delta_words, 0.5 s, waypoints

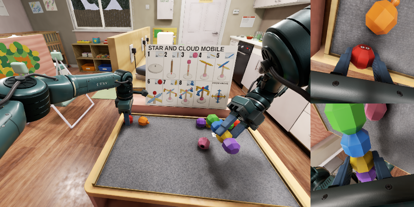R 218 312 311, -66 67 -33, 71 71 3, 40. L -128 404 509, 0 100 0, 1 0 -100, 40. Base. Camera 435, 0 53 85, 100 0 0

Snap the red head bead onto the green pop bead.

R right 0 close 14 L right 22 up 47 near 3 ccw 6 tipright 3 close 14 B500500500
